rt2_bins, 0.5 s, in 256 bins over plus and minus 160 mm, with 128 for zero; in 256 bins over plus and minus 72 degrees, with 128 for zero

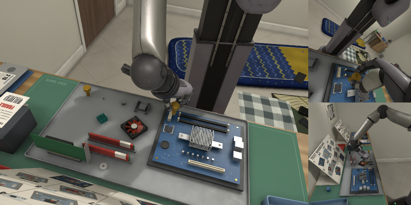R 418 -267 916, -4 4 -100, -61 79 5, 18, tips 13 25 104, 20 55 105, 5 55 105, -9 36 47. Base. Camera 832 -347 1361, -69 4 -73, 0 100 6

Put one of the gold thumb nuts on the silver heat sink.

0 160 185 128 130 127 165 246 128 128 128 128 128 128 127 128 127 128 128 128 128 128 128
